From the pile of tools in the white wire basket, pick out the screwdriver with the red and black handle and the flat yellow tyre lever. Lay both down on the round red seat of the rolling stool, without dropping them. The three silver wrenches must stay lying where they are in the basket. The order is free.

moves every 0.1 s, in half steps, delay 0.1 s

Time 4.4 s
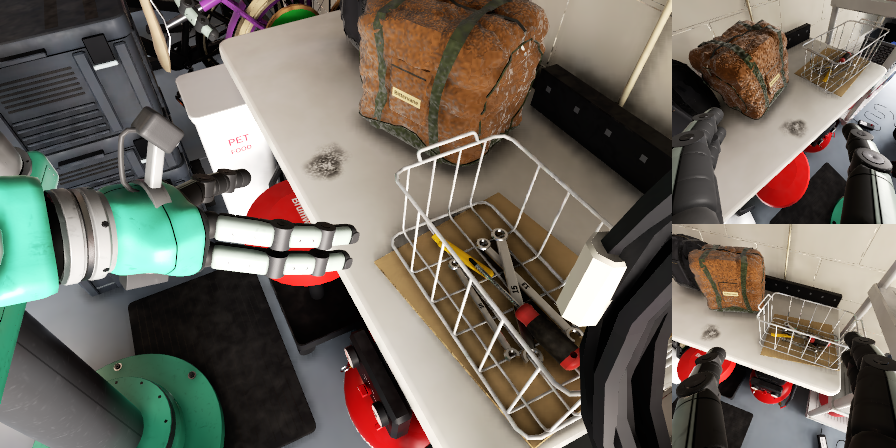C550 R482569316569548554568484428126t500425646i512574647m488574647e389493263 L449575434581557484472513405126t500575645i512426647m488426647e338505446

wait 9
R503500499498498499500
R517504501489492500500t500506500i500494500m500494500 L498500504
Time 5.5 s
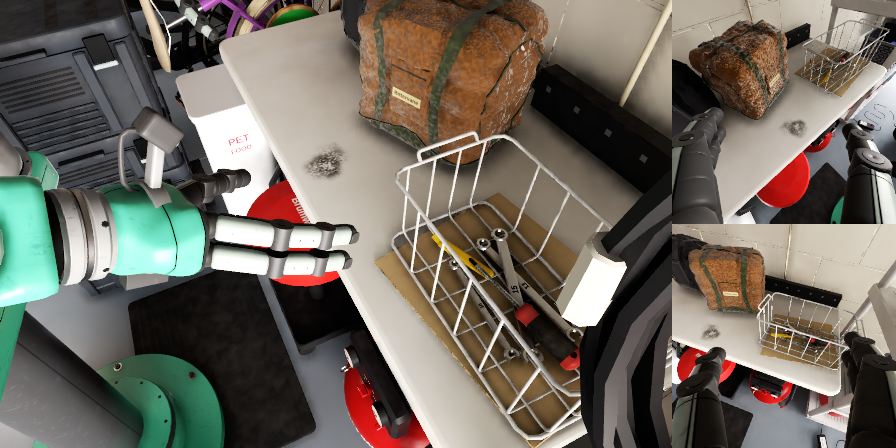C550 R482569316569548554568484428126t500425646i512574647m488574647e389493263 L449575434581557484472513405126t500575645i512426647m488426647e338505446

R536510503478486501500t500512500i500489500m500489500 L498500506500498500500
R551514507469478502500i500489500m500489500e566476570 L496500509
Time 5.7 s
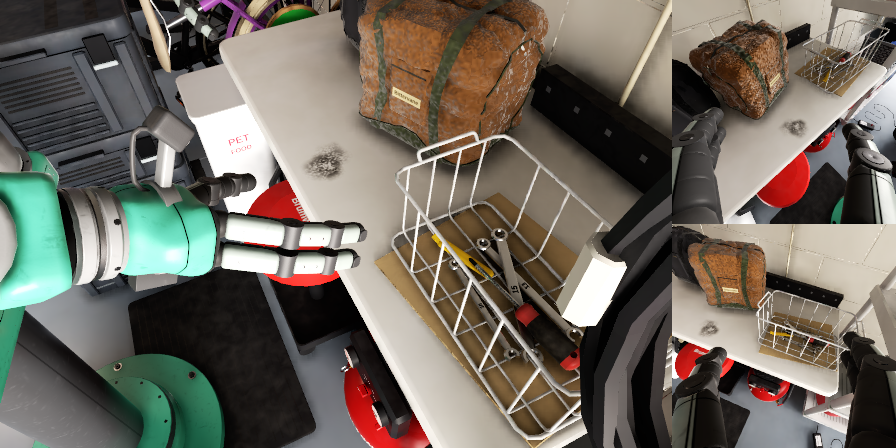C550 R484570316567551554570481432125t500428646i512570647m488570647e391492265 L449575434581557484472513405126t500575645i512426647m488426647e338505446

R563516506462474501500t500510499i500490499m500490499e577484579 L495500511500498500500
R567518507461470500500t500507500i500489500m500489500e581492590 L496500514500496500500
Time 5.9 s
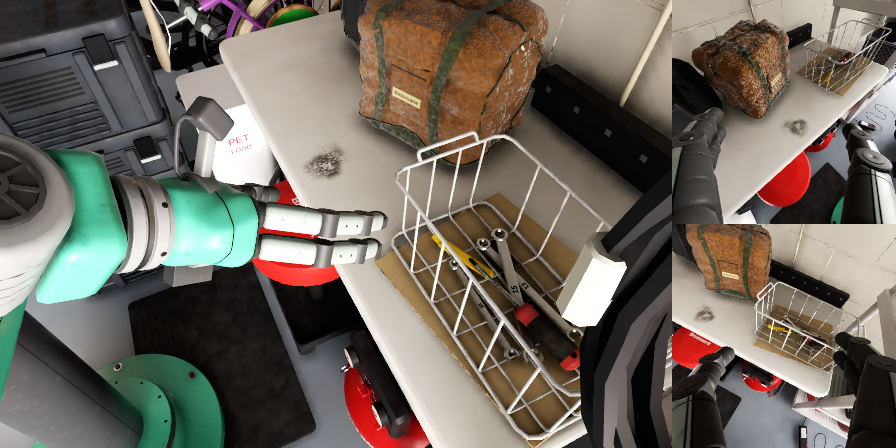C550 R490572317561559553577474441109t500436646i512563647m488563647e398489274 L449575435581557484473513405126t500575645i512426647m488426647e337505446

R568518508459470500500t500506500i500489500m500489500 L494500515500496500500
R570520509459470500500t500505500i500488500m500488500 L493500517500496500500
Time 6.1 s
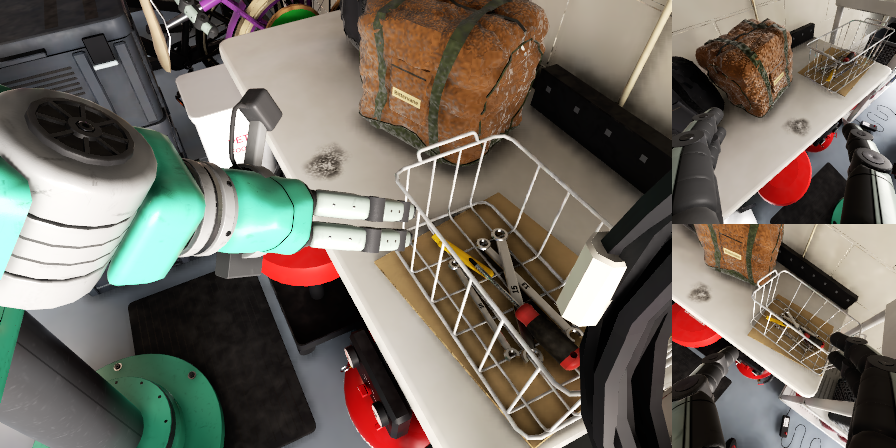C550 R497574317555567550583466455099t500441646i512557647m488557647e407488284 L448575437581557486474513404126t500575645i512426647m488426647e337505446

R572518510461470498500t500506500i500489499m500489499 L493500517500496500500
R575522509461470498500t500507500i500489495m500489495 L492500518500496500500
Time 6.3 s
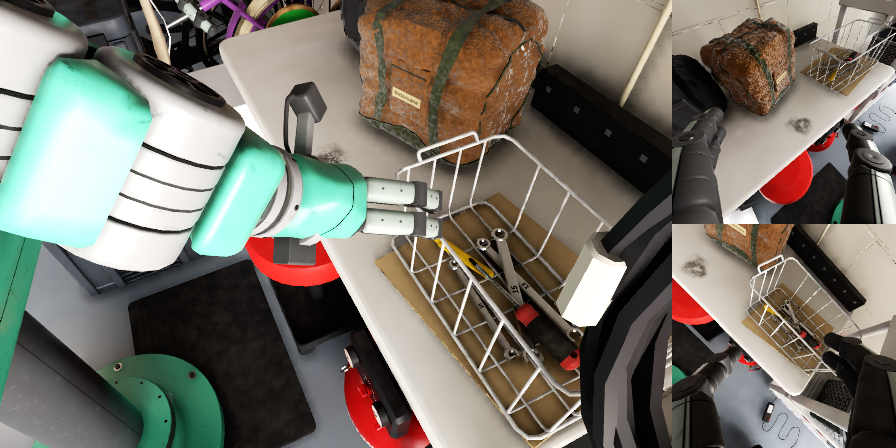C550 R504576318549575545587461471089t500444646i512550647m488550647e415489294 L447575439581557487476513404126t500575645i512426647m488426647e336505446

R575522509461470498500t500508499i500488489m500488489 L492500518500496500500
R576524511462468501500t500509499i500487485m500487485 L492500518500496500500
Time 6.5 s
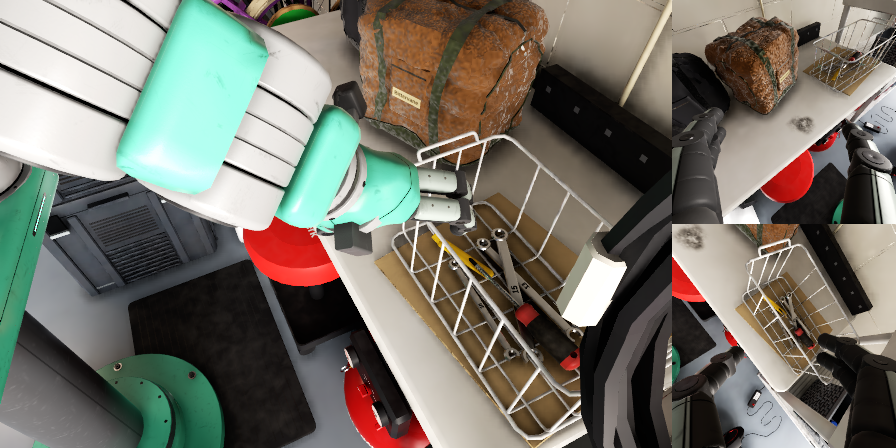C550 R512579319544581539590458487078t500448646i512542644m488542644e424492300 L446575441581557489477513403126t500575645i512426647m488426647e335505446

R578524510463468499500t500509496i500493490m500493490 L493500517500496500500
R578528512465470500500t500509492i500496493m500496493e580542506 L494500513
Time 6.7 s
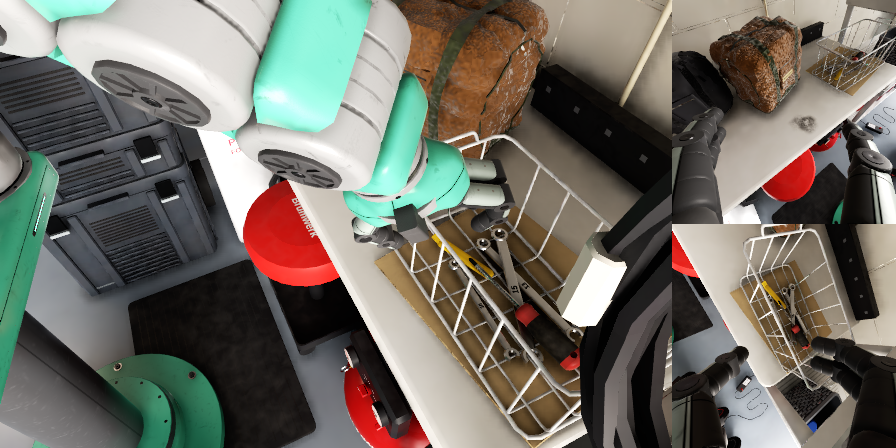C550 R520582320538587532591459504064t500453645i512534635m488534635e432497305 L446575442582557490479513403126t500575645i512426647m488426647e334505446

R580526511468470499500t500509489e582540492 L495500511500498500500
R577526509474474500500t500511488i500501500m500501500e581540485 L496500509500498500500
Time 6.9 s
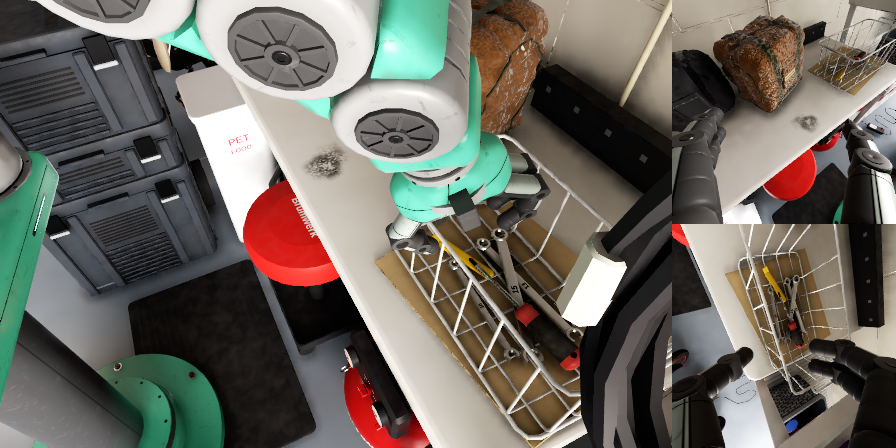C550 R528585322534591524590461520056t500459640i512532631m488532631e441502306 L445575444582557491480513403126t500575645i512426647m488426647e333505446

R568524508481478498500t500510497i500497499m500497499 L497500507500498500500
R562522507484480497500t500499501i500499500m500499500 L498500506
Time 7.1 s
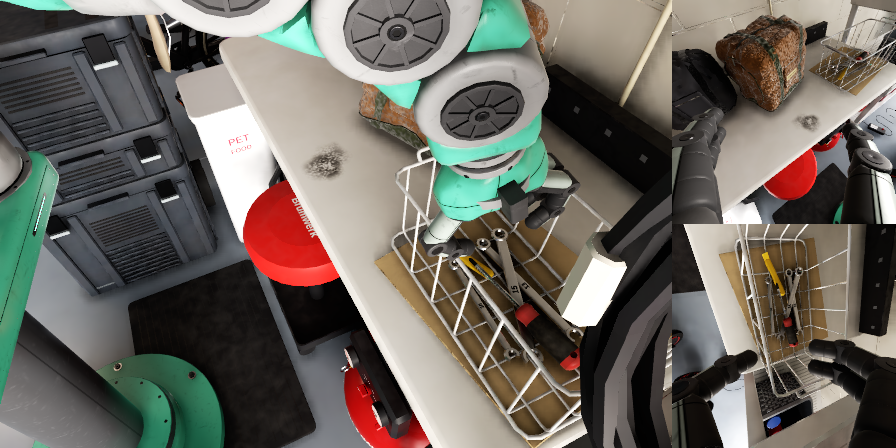C550 R536588323531593518587464532049t500466633i512532631m488532631e451507304 L445575445582557491480513403126t500575645i512426647m488426647e333505446

R559522506485480500500t500500497e567552487 L498500504
R558530508486482503500t500500498i500498499m500498499e569554491 L498500504500498500500
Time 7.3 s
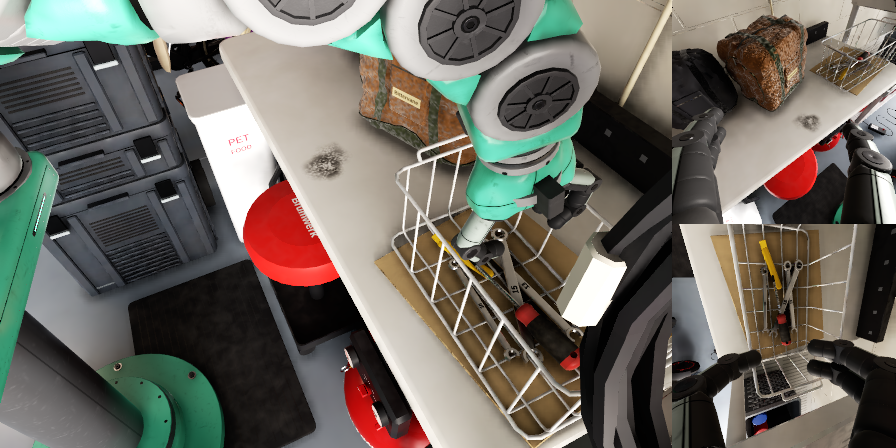C550 R542590323530594515585467541047t500467635i512531631m488531631e458512303 L444575445582557491481513403126t500575645i512426647m488426647e332505446

R556536507486484503500t500508496i500494498m500494498e568560499 L498500504
R554538506486484503500t500500499i500500499m500500499e565564506
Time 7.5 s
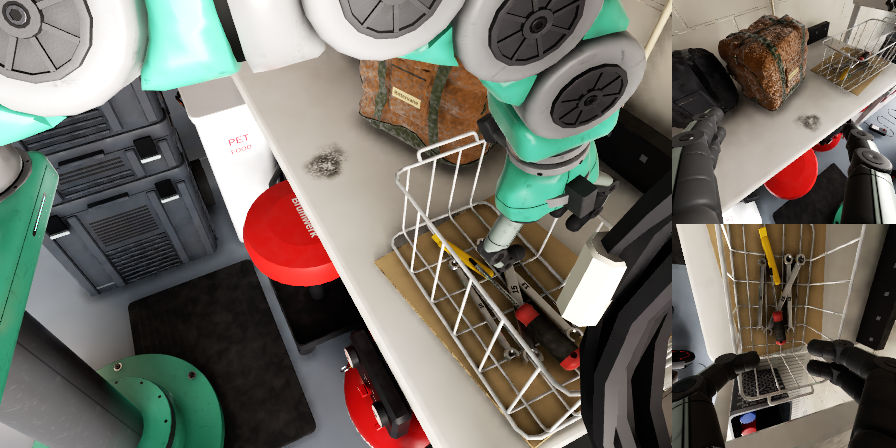C550 R548593324528595512582470548045t500467631i512530630m488530630e466518302 L444575446582557492482513403126t500575645i512426647m488426647e332505446

R551542503488484503500t500499498i500502501m500502501e562570512 L501500503
R546556500489488504500e558576517
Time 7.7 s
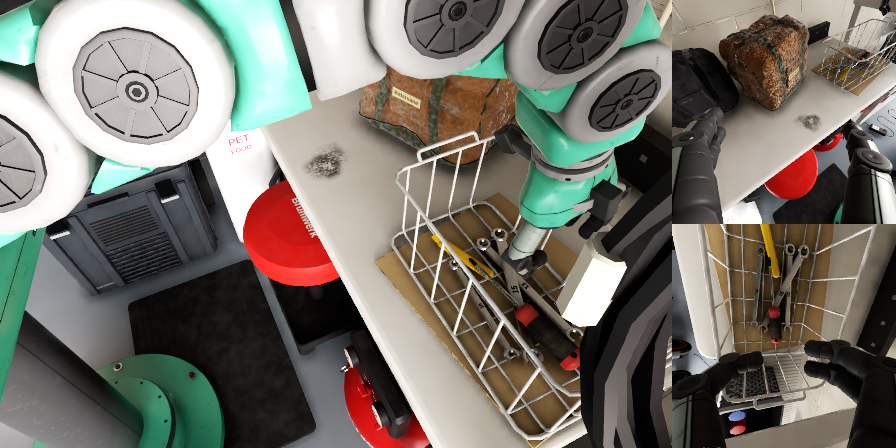C550 R554598325526596509579474555041t500470631i512528629m488528629e473525302 L444575446582557492482513403126t500575645i512426647m488426647e332505446

R538570497491490507500t500499499e554584521 L499500502
R530580496492494508500e546582524
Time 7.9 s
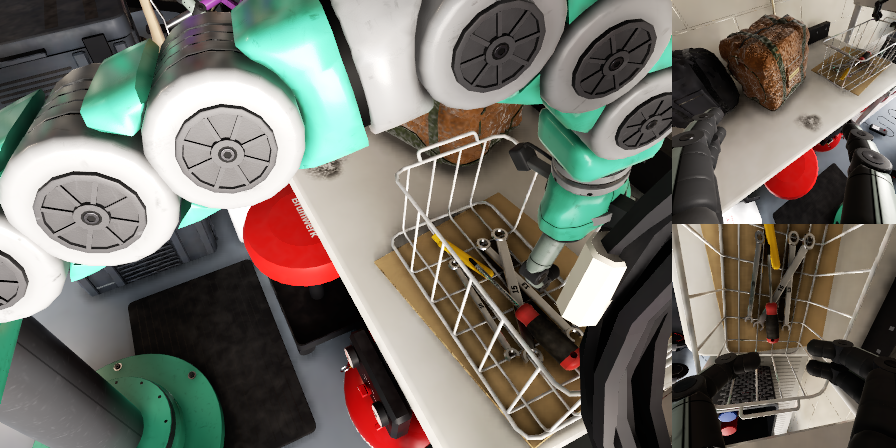C550 R558604324523597506578478559045t500468630i512530631m488530631e480534304 L444575446582557492482513403126t500575645i512426647m488426647e332505446

R519592491494498508500e537582516
R511596490497500507500e528576506
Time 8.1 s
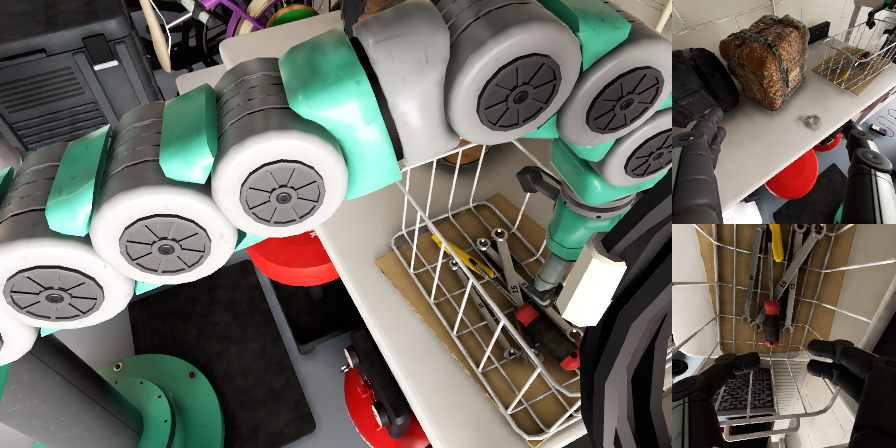C550 R561613324519598504577482561046t500468629i512531631m488531631e485543306 L444575446582557492482513403126t500575645i512426647m488426647e332505446

R508586492499500506500e520562500
R502578496500500504500 L500500500
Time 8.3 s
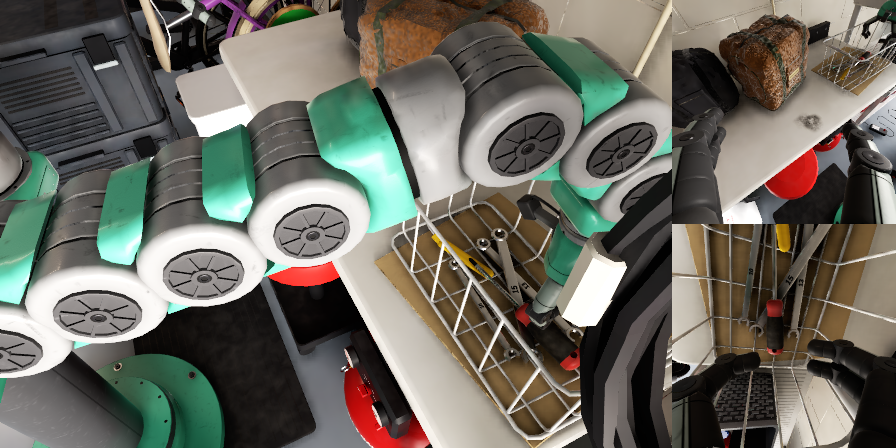C550 R562623323517599503578485561046t500468629i512531631m488531631e488552306 L444575446582557492482513403126t500575645i512426647m488426647e332505446

R502560496
R501538498
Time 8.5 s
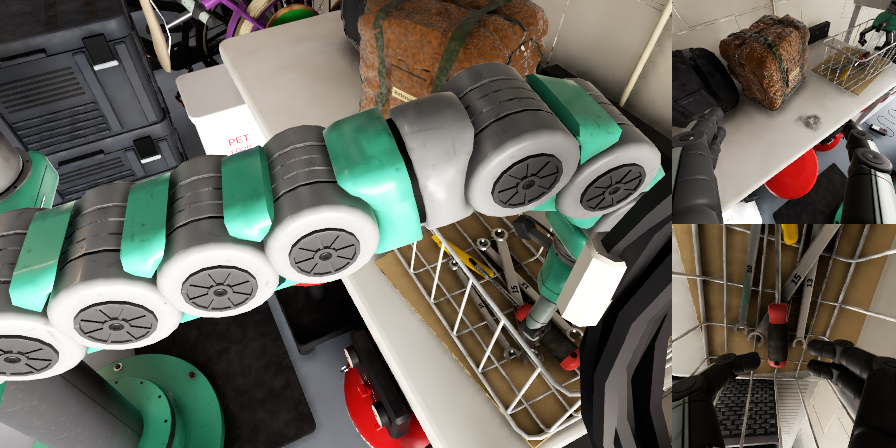C550 R562631322515599504578486561046t500468629i512531631m488531631e490558307 L444575446582557492482513403126t500575645i512426647m488426647e332505446

hold
R500502500
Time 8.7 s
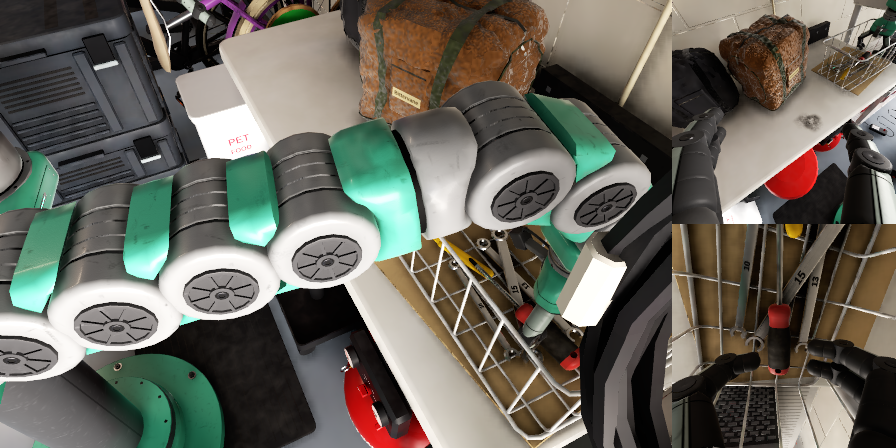C550 R562635322515599503578486561046t500468629i512531631m488531631e490559307 L444575446582557492482513403126t500575645i512426647m488426647e332505446

hold
hold
R500512500500504500500
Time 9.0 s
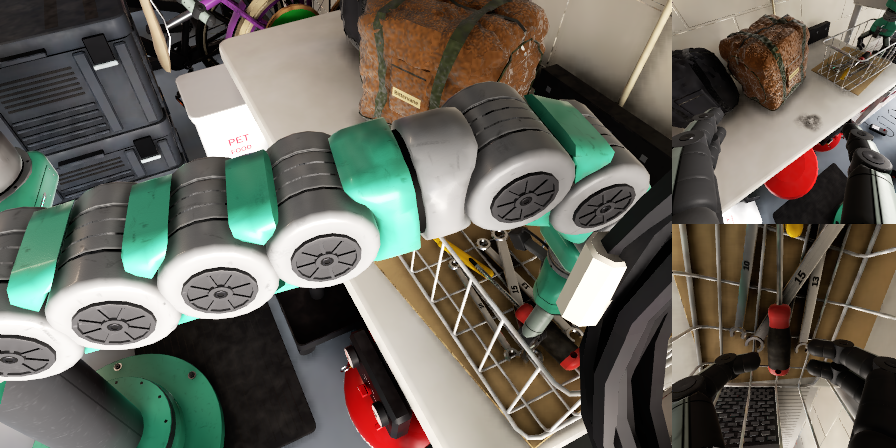C550 R562635322515599504578486561046t500468629i512531631m488531631e490559307 L444575446582557492482513403126t500575645i512426647m488426647e332505446

R500528500500510500500
R502536501500510500500
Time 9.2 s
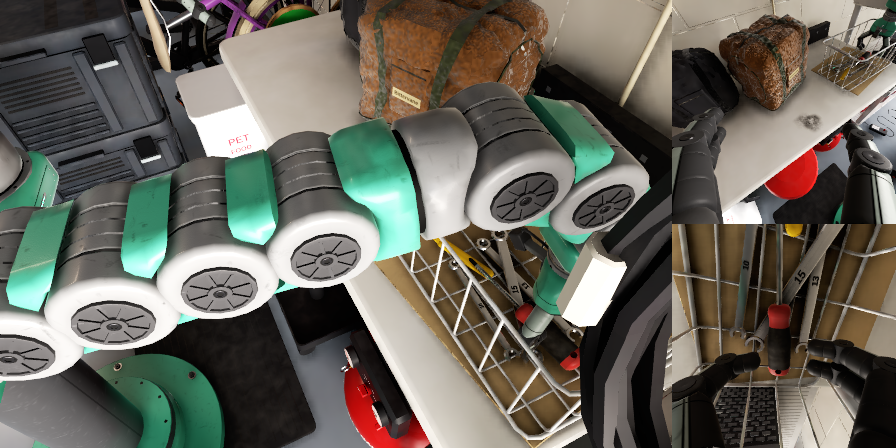C550 R562635322515599503579486560046t500468629i512531631m488531631e490559307 L444575446582557492482513403126t500575645i512426647m488426647e332505446

R502536501500506500500
R500532500
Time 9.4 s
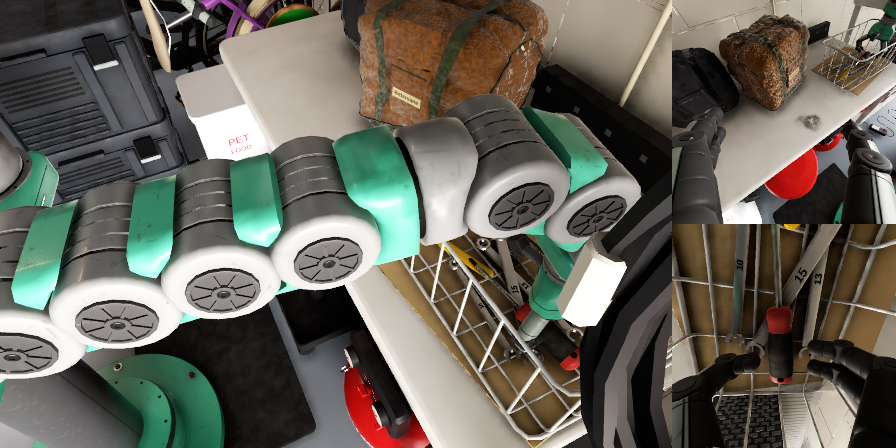C550 R563639322515599503581486557046t500468629i512531631m488531631e491561307 L444575446582557492482513403126t500575645i512426647m488426647e332505446

R497526501500502500500
R499514502
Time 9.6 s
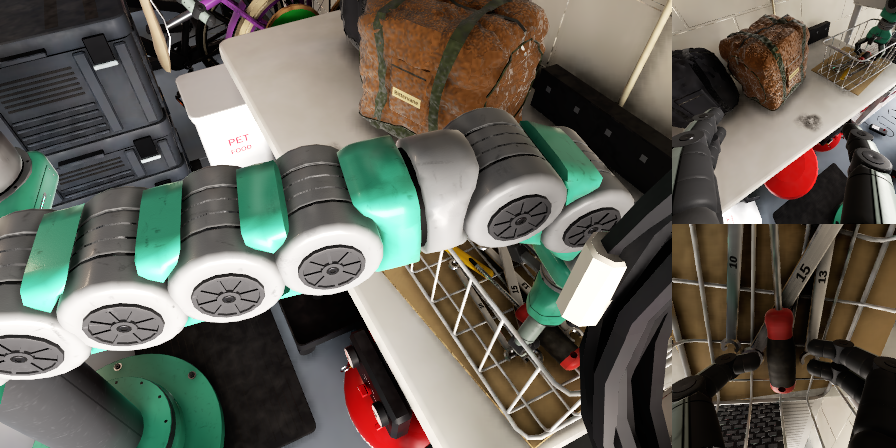C550 R563643322515599503581486556046t500468629i512531631m488531631e491563307 L444575446582557492482513403126t500575645i512426647m488426647e332505446

R500504500
hold
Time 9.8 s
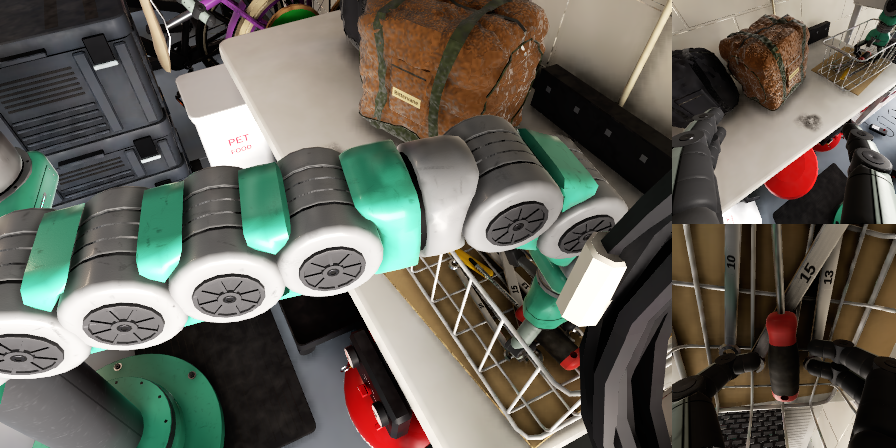C550 R562645322515599503582486556046t500468629i512531631m488531631e491564308 L444575446582557492482513403126t500575645i512426647m488426647e332505446

hold
Rt500504501i500497500m500497500
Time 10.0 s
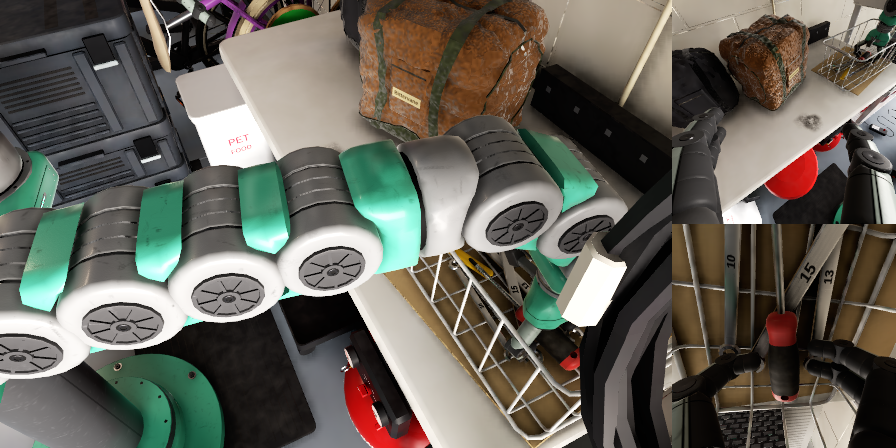C550 R562645322515599502582486556045t500468629i512531631m488531631e491564308 L444575446582557492482513403126t500575645i512426647m488426647e332505446

Rt500510501i500491500m500491500
Rt500513501i500488500m500488500
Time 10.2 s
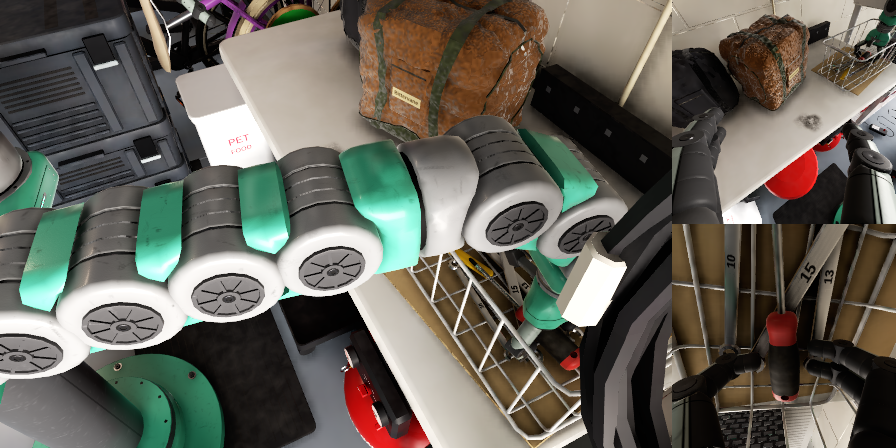C550 R562645322515599502582486556043t500470629i512530631m488530631e491564308 L444575446582557492482513403126t500575645i512426647m488426647e332505446

Rt500508500i500491500m500491500
Rt500500499i500499499m500499499
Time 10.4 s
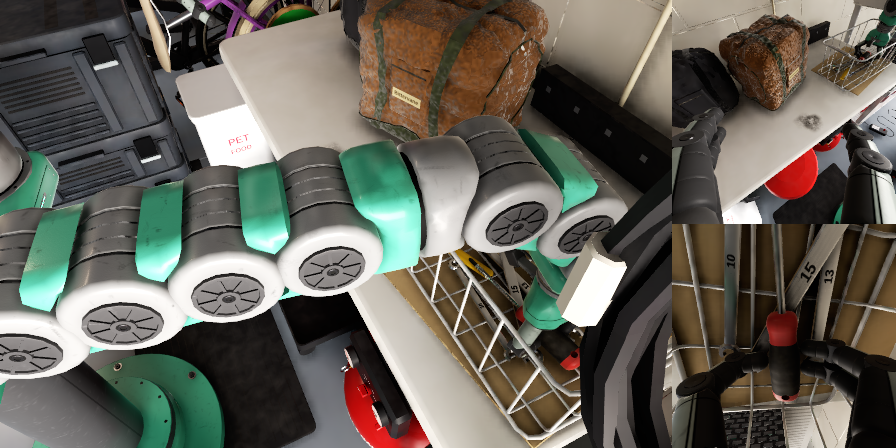C550 R562645322515599503582486556028t500478630i512522631m488523631e491564308 L444575446582557492482513403126t500575645i512426647m488426647e332505446

Rt500503496i500498497m500496497
Rt500508494i500494496m500493495
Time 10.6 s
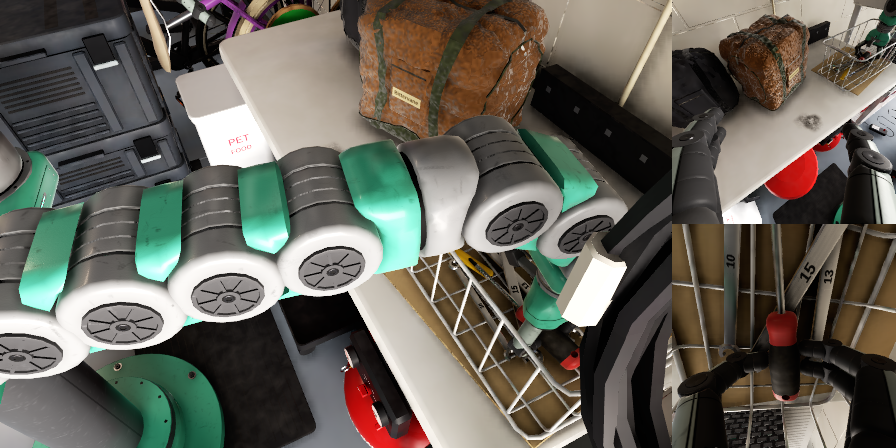C550 R562645322515599503582486556029t500477630i512522631m488523631e491564308 L444575446582557492482513403126t500575645i512426647m488426647e332505446

Rt500509495
R502498501t500510497i500492498m500491497
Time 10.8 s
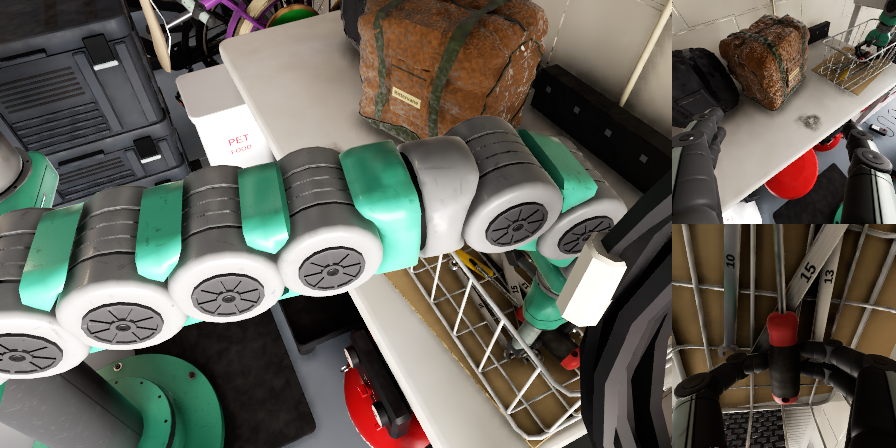C550 R562645322515599503582486556026t500478628i512521629m488522630e491564308 L444575446582557492482513403126t500575645i512426647m488426647e332505446

R502486501t500510497
R500470500t500510496m500490497
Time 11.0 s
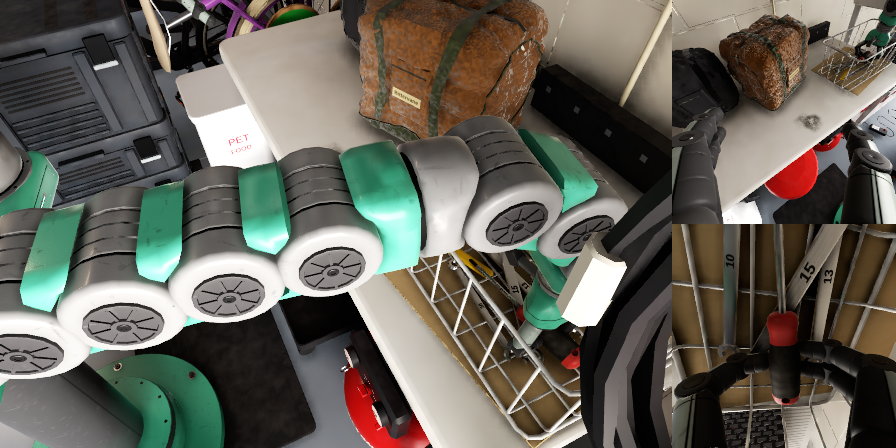C550 R563644322515599503582486556026t500479628i512521630m488522629e491564308 L444575446582557492482513403126t500575645i512426647m488426647e332505446

R497446503i500491497
R495424507501498498500
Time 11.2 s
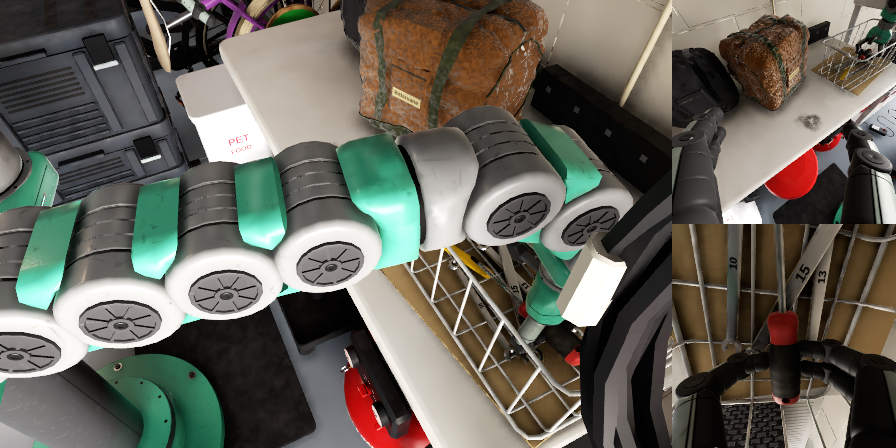C550 R563641322516599503582486556025t500479629i512521630m488522630e491562308 L444575446582557492482513403126t500575645i512426647m488426647e332505446

R492404514501498494500
R488390519501500492500
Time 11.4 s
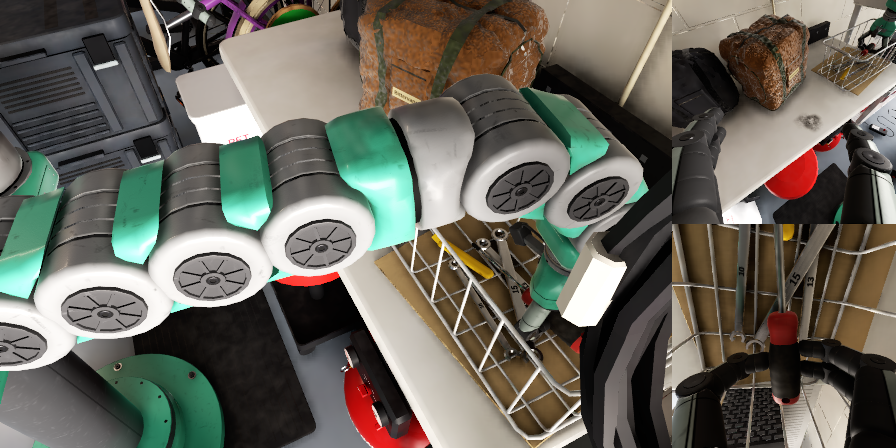C550 R562632323517598503581484556025t500479629i512521630m488522630e489557308 L444575446582557492482513403126t500575645i512426647m488426647e332505446

R481384522504500491500
R478386525504500491500
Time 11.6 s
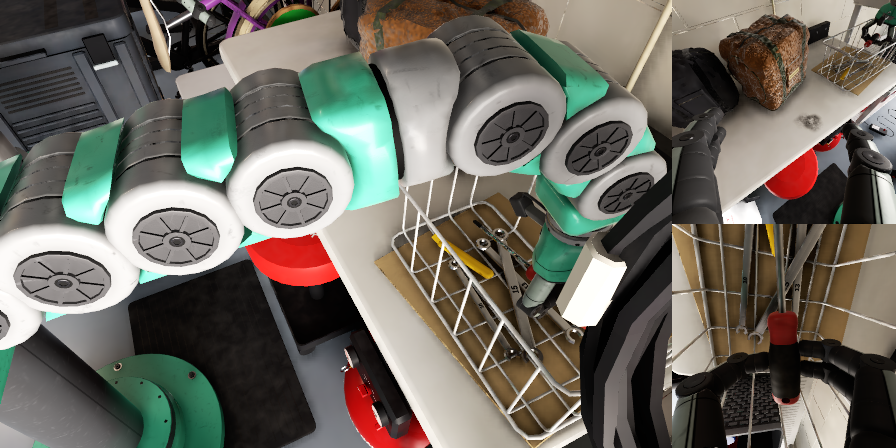C550 R561619325521598504581481556025t500479629i512520631m488522630e486547309 L444575446582557492482513403126t500575645i512426647m488426647e332505446

R477398527504502491500
R477416527503504493500
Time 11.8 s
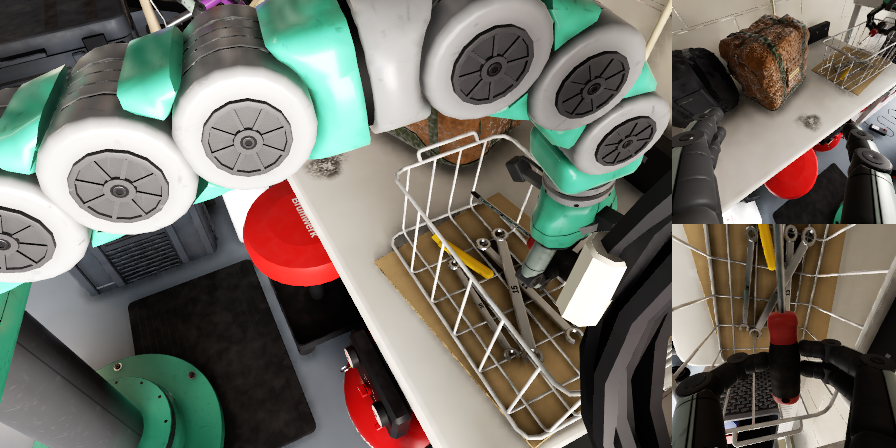C550 R558607328525597505580477556025t500479629i512520631m488522630e481536310 L444575446582557492482513403126t500575645i512426647m488426647e332505446

R480436520502504494500
R486458518502502496500
